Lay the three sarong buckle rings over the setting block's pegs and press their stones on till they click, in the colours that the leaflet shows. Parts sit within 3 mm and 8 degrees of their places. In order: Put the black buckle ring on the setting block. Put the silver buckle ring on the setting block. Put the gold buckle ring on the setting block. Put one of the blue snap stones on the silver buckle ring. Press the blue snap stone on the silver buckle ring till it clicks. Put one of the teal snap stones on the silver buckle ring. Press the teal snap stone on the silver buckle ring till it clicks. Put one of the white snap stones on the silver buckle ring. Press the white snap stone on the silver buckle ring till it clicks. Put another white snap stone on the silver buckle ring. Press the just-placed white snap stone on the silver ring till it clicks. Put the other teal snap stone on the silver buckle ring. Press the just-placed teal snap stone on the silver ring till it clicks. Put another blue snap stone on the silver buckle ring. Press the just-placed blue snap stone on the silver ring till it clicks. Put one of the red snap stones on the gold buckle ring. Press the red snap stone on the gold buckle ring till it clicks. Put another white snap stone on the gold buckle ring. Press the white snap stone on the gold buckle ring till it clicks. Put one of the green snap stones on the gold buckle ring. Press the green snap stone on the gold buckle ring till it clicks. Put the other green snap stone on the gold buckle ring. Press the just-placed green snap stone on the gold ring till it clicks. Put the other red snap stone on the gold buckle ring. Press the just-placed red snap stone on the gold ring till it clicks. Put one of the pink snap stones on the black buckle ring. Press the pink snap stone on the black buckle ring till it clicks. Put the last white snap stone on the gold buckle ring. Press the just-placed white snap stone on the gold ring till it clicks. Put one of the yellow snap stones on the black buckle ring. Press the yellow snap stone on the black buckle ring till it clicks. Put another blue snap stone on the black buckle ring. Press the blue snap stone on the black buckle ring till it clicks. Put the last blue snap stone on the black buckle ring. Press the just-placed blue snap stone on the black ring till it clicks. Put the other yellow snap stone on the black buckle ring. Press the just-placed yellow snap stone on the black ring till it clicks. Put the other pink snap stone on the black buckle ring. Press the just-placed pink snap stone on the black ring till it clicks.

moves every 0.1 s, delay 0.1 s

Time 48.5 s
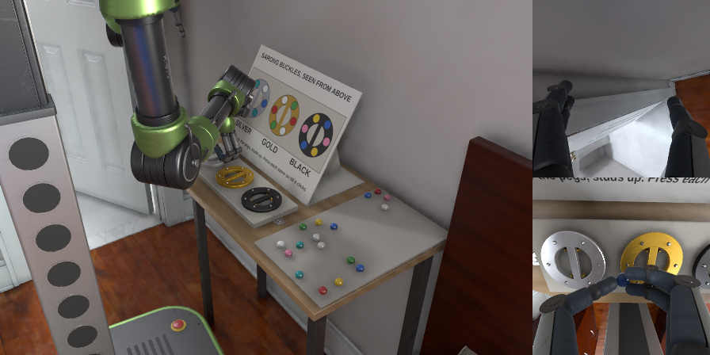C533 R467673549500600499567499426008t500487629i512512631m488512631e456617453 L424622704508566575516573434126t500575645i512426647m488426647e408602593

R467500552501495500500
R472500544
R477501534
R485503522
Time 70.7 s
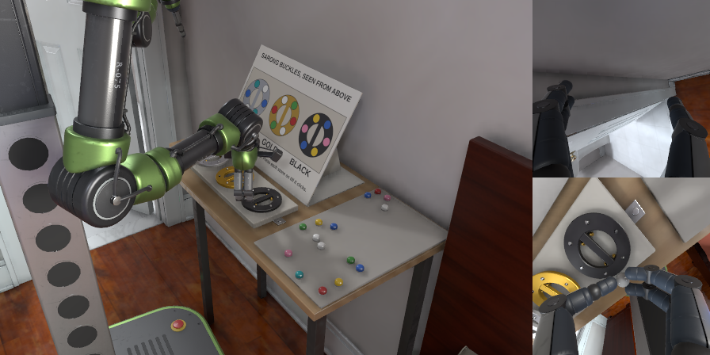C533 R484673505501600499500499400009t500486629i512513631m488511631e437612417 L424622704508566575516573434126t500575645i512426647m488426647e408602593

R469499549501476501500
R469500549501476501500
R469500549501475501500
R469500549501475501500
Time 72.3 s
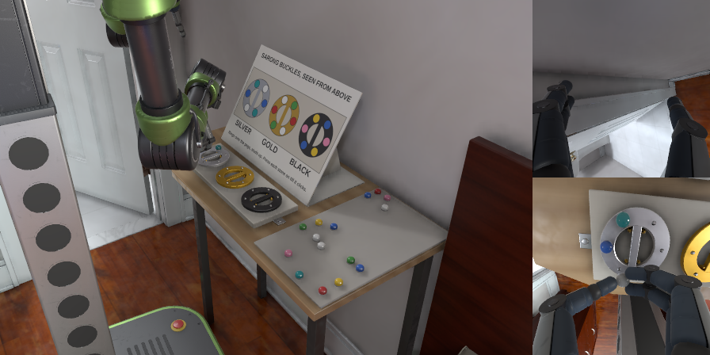C533 R451675559500600500570500428009t500486629i512513631m488511631e455616460 L424622704508566575516573434126t500575645i512426647m488426647e408602593

hold
hold
R500500499t500501500i500497499
hold
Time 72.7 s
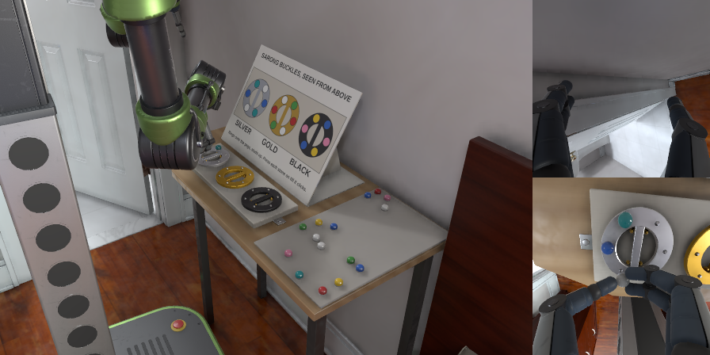C533 R451676559500600500570500428009t500486629i512513631m488511631e455616461 L424622704508566575516573434126t500575645i512426647m488426647e408602593

hold
hold
R499504499
R498509500
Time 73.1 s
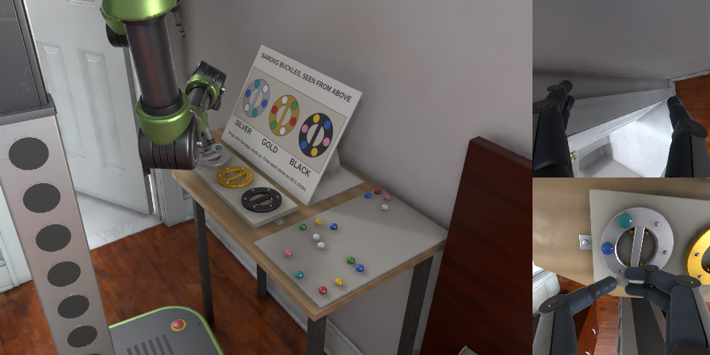C533 R451676559500600500570500428009t500486630i512513631m488511631e455616461 L424622704508566575516573434126t500575645i512426647m488426647e408602593

R498511500
R498511500
R499508500
R500507499
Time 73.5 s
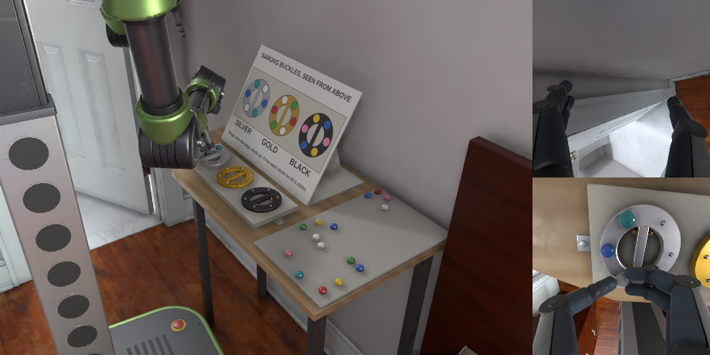C533 R450680560500600500570500428009t500486630i512513631m488511631e455615461 L424622704508566575516573434126t500575645i512426647m488426647e408602593

R500504499
Ri500498499m500499500
Rt500501500i500499500m500499500
Rt500499500i500501500m500501500
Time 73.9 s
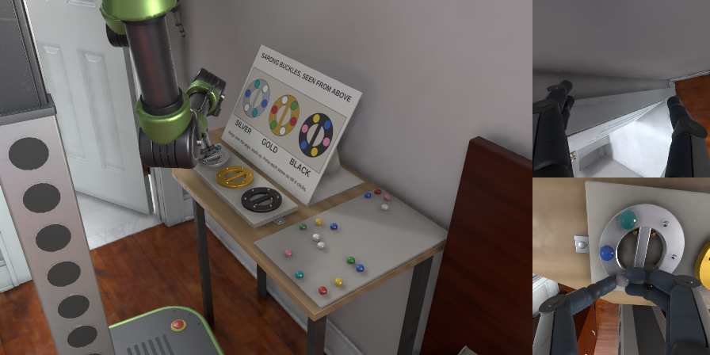C533 R450681560500600500570500428009t500486630i512513631m488512631e455615461 L424622704508566575516573434126t500575645i512426647m488426647e408602593

Rt500497500i500503500m500502500
Rt500497500i500503500m500503500
R500500499i500503500
R500499499
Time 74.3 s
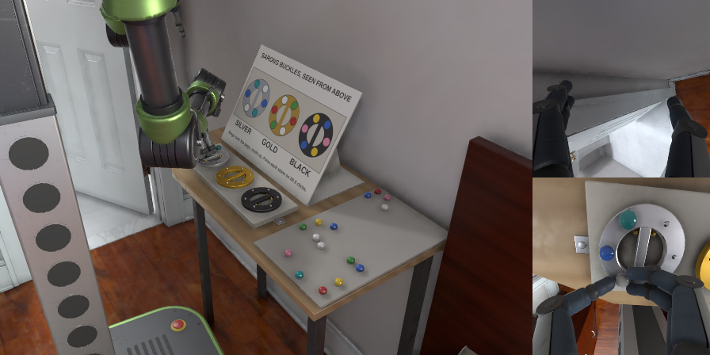C533 R450681560500600500570500428015t500483629i512516631m488514631e455615461 L424622704508566575516573434126t500575645i512426647m488426647e408602593

R500493498t500499500
R502488497t500499500
R505485493m500502500
R509488489
R508493490t500501500
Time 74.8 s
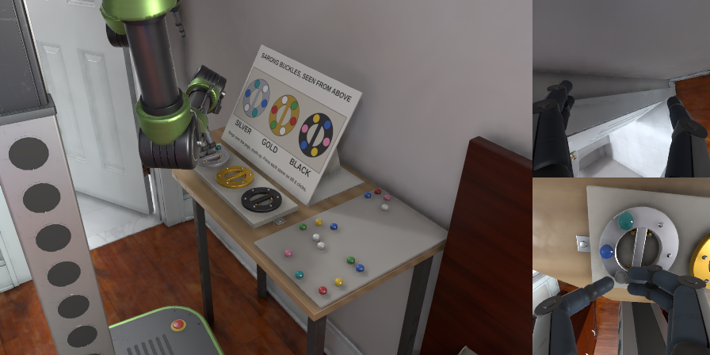C533 R451678559500600500570500428016t500482630i512516631m488515631e455616460 L424622704508566575516573434126t500575645i512426647m488426647e408602593

R506499493
R502504496
R500509498
R500513498
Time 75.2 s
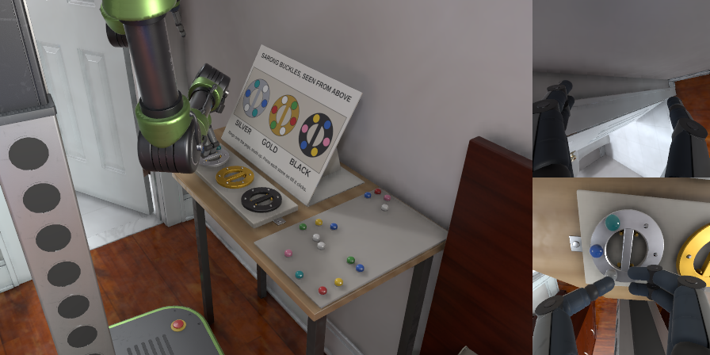C533 R453677557500600500570500428016t500483630i512516631m488516631e455616458 L424622704508566575516573434126t500575645i512426647m488426647e408602593

R500514498
R501514497t500498502
R501512497t500496504
Rt500494506
